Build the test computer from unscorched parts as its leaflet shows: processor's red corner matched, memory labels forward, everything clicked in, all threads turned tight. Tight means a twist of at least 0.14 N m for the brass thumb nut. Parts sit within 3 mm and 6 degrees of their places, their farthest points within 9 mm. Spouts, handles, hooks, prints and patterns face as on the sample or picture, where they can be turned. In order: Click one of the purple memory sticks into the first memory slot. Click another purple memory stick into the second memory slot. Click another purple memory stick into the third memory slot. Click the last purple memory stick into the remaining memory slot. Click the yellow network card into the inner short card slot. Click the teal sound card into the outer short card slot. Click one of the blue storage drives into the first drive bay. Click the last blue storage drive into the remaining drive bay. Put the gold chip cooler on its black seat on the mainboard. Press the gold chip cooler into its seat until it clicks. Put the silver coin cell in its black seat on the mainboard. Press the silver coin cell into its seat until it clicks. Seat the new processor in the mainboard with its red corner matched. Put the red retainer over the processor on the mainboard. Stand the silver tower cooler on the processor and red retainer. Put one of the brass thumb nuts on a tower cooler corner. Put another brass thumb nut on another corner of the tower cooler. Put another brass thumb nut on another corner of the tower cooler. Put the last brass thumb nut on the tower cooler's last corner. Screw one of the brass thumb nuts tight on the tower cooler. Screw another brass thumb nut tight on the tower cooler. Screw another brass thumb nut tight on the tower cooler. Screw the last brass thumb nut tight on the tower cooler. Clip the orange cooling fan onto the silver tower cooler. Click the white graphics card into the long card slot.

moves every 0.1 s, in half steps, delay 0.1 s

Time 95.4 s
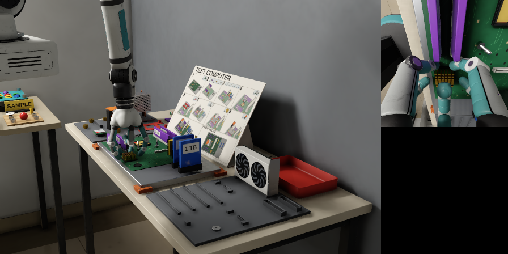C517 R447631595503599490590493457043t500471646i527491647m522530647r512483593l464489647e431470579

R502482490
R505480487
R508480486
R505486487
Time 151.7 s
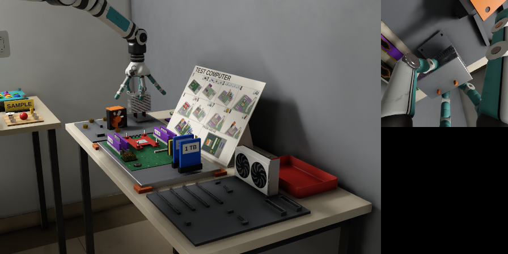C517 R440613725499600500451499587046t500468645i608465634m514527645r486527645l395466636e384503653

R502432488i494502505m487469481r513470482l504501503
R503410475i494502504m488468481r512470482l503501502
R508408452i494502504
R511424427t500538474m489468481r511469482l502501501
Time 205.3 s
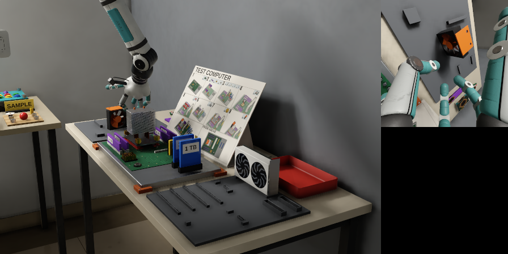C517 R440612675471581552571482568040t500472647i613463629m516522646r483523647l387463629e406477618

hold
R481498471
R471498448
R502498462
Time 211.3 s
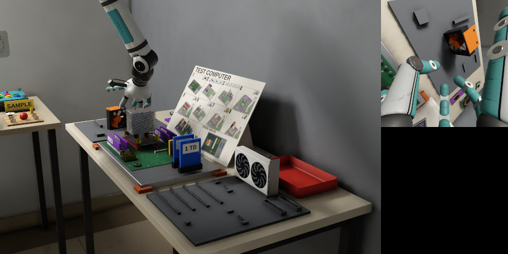C517 R441613670472581551573484566040t500472647i613463629m516522646r483523647l392454630e407478616

R467498508l493509497
R455498467l499503500
R470494445
R509496461
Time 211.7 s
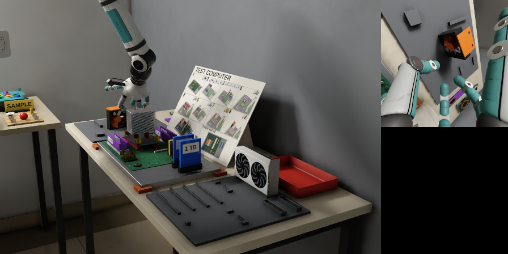C517 R437613671472581551571482568040t500472647i613463629m516522646r483523647l387464629e406474616

R542500493l500499500
R543502532
R532498555l499503500
R499496542l497511501
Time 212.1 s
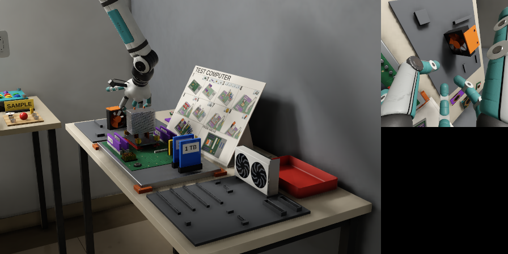C517 R442613672471581551573485566040t500472647i613463629m516522646r483523647l393453631e407479618

R463498507l493508497
R455496465l495501496
R472494444l497499497
R509498461
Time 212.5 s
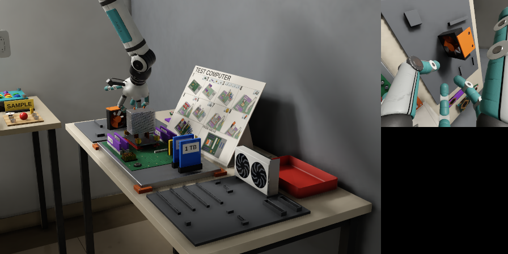C517 R437613671472581551571482568040t500472647i613463629m516522646r483523647l387464630e406474616

R541500494l500499500
R543500532
R532498555l497502498
R500496543
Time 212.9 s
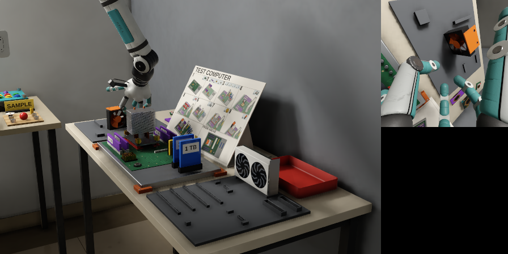C517 R442613672471581551573485566040t500472647i613463629m516522646r483523647l393452630e407479618

R466498510l493509497
R453498467l498503499
R471494443
R512496459
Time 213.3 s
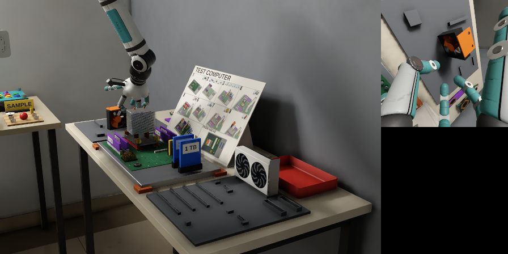C517 R437613673472581551572483568040t500472647i613463629m516522646r483523647l387463629e405476618

R543500495
R543502532
R530498555l497502499
R499496542l495510499
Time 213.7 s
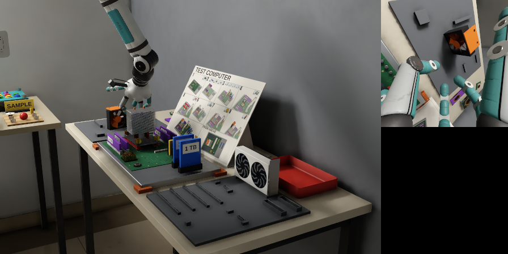C517 R442613672471581551573485566040t500472647i613463629m516522646r483523647l393453630e407479618

R466496510l493510497
R455498467l498503499
R472496444l496499496
R510498459l496498496
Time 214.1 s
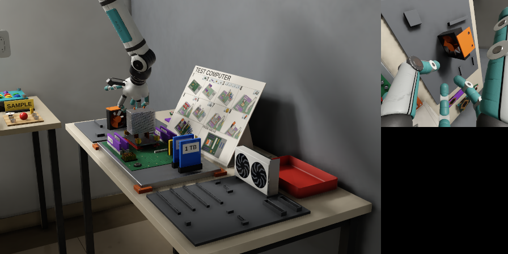C517 R437613671472581551571482568040t500472647i613463629m516522646r483523647l390465632e406474616

R541498494
R543500532l498499498
R533498554l498502499
R499498542l495508499
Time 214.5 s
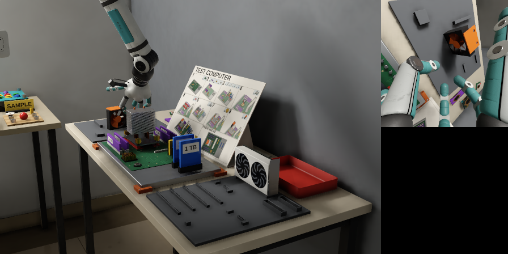C517 R441613670471581551573484567040t500472647i613463629m516522646r483523647l392454630e407478616

R466498510l494509498
R455498467l497503498
R472494444
R509496461
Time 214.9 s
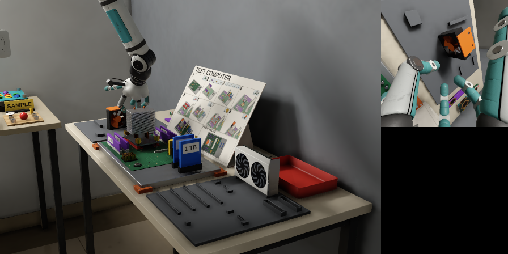C517 R437613671472581551571482568040t500472647i613463629m516522646r483523647l389464631e406474616

R541498494l497499497
R543500532
R533500554l496502497
R504498538l494507498
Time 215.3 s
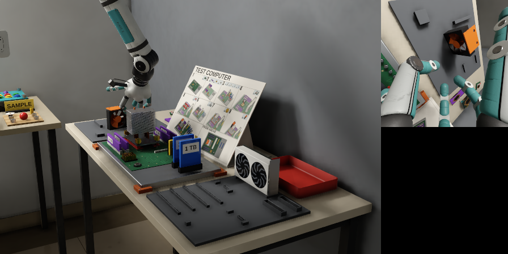C517 R442613672471581551573485566040t500472647i613463629m516522646r483523647l394453631e407479618

R476498506l492508496
R473496492l496502497
R487494495l499501499
hold
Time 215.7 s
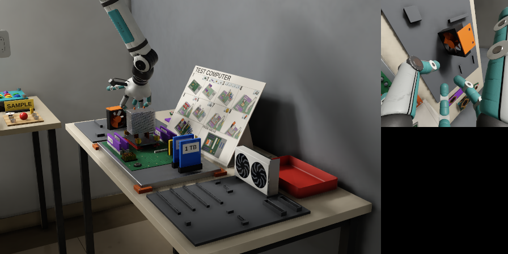C517 R440613675472581551572482568040t500472647i613463629m516522646r483523647l387464629e406477618

R498500499
hold
hold
R483498472
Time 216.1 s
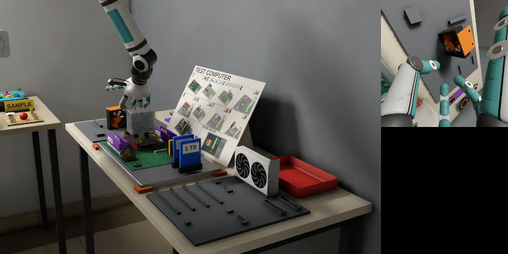C517 R439613675472581551571482568040t500472647i613463629m516522646r483523647l387464629e406477618

R475498449
R504498463
R538498496
R543500532
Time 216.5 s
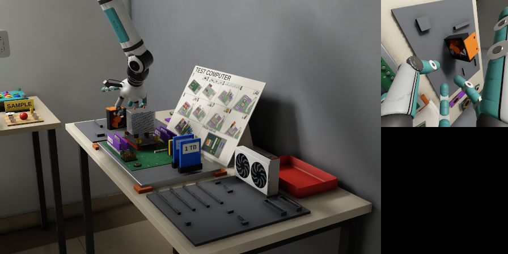C517 R439613668472581551571482568040t500472647i613463629m516522646r483523647l389462630e407476615

R532498555l499503500
R500496543l495511499
R467498508l493509497
R453498467l497502498
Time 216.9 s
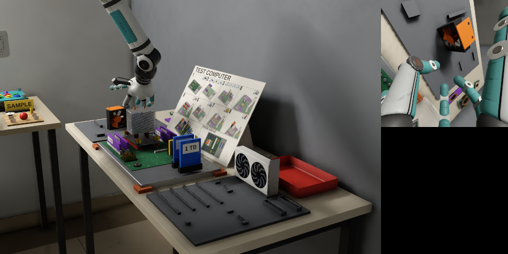C517 R441613676472581551572483567040t500472647i613463629m516522646r483523647l389463630e406478619

R471494443l499499500
R509496461
R543500495
R545500533
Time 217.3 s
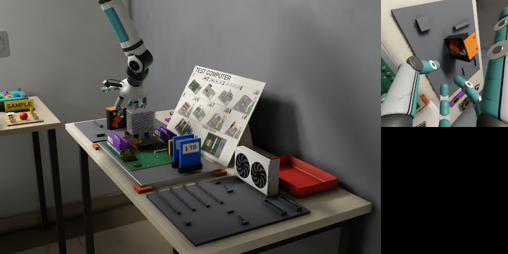C517 R439613668472581551571482568040t500472647i613463629m516522646r483523647l388462629e407477615

R531498553l498503499
R499496542l495511500
R468496511l492512498
R455498467l498503499
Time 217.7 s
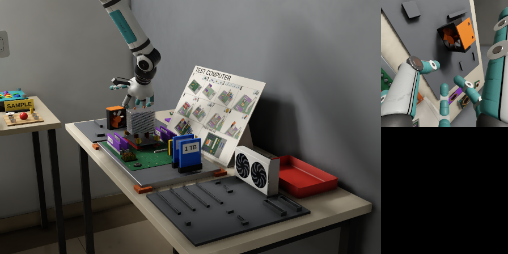C517 R442613676472581551573484567040t500472647i613463629m516522646r483523647l389461630e406479619

R471496443
R509498461l500499499
R543498495l497498497
R543500532
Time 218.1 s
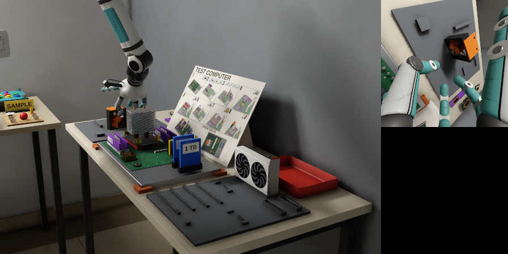C517 R438613668472581551571482568040t500472647i613463629m516522646r483523647l390465632e406475615

R531498553l493501495
R499498542l495508499
R470496512l494510499
R455498467l498504499
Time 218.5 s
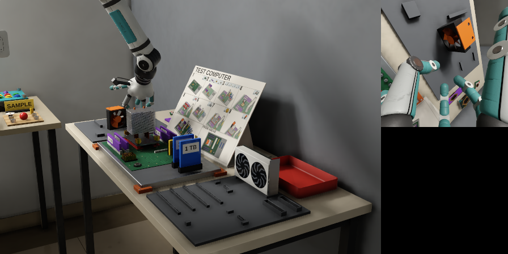C517 R441613676472581551572483567040t500472647i613463629m516522646r483523647l388461629e406478619

R471494443
R509496461l498500498
R543498495
R543502532
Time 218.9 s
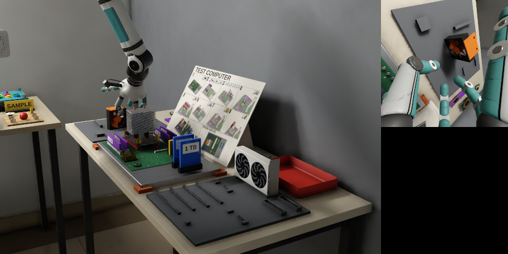C517 R439613668472581551571482568040t500472647i613463629m516522646r483523647l390464632e407476615

R531500553l493501494
R499498542l494508498
R468498511l493509497
R455498467l496503498
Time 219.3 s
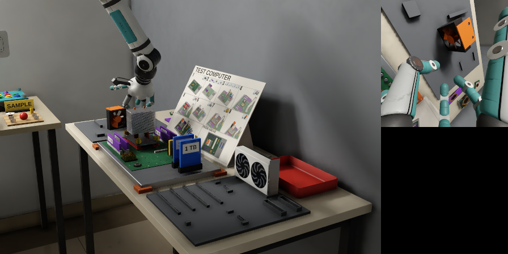C517 R442613676472581551573484567040t500472647i613463629m516522646r483523647l390461631e406479619

R471494443l499502499
R509496461
R543498495l499499499
R543500532l498499498
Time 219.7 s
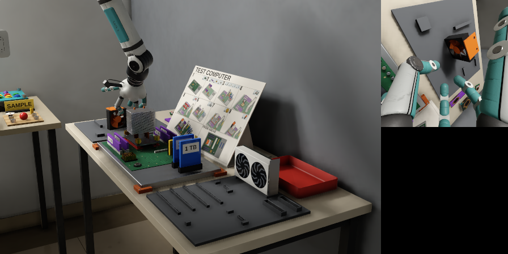C517 R439613668472581551571482568040t500472647i613463629m516522646r483523647l391464632e407477615

R530498555l498503499
R499498542l494508498
R470498512l493510498
R455498467l497503498
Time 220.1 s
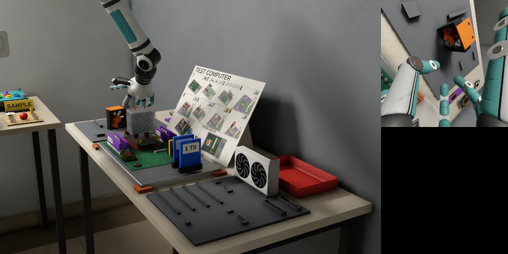C517 R442613676472581551573484567040t500472647i613463629m516522646r483523647l390461631e406479619

R471494443
R509496461
R543498495
R543500532
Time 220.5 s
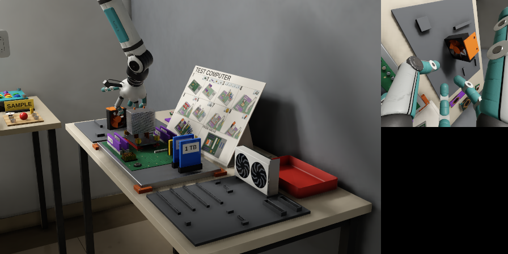C517 R439613668472581551571482568040t500472647i613463629m516522646r483523647l388463629e407477615

R531498553l498502499
R504498540l498509502
R483494517l498514504
R483492504l500515506
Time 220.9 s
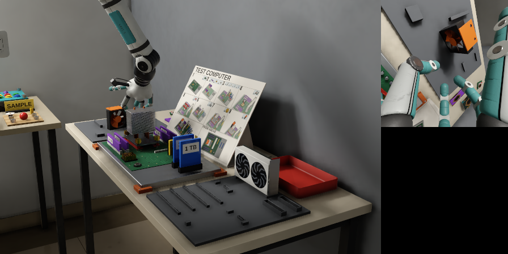C517 R442614673472581551575486565040t500472647i613463629m516522646r483523647l386449622e406479618

Rl503514508
Rl501507503
Rl501500501
hold
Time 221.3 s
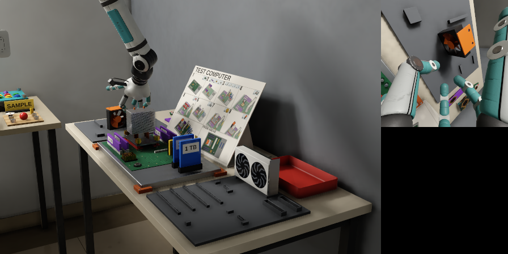C517 R440613675472581551572483567040t500472647i613463629m516522646r483523647l386466629e406477618

R498498499l500497499
R491498486
R477498459
R490498455
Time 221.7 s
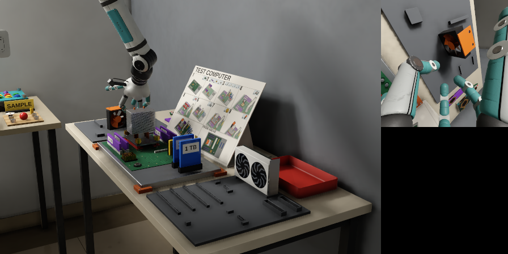C517 R438613672471581551571482568040t500472647i613463629m516522646r483523647l389464631e406475617

R525498480
R544500515
R542498546l497502498
R517496550l497508500
